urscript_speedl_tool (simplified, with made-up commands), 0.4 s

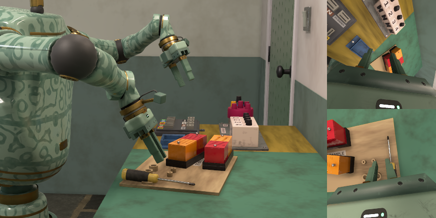R -9 342 1237, 49 87 -9, -20 1 -98, 22. L 76 196 1673, 41 87 -27, 48 -46 -75, 50. Base. Camera 414, 0 17 98, 100 0 0

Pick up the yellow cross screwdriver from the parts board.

right: speedl(in_tool([-0.018, 0.059, 0.009, -0.06, 0.03, 0.14]), a=5)
right: rq_move(203)
left: speedl(in_tool([0.000, 0.000, 0.000, 0.00, 0.00, 0.00]), a=5)
left: rq_move(140)
set_base([0.000, 0.000, 0.000])
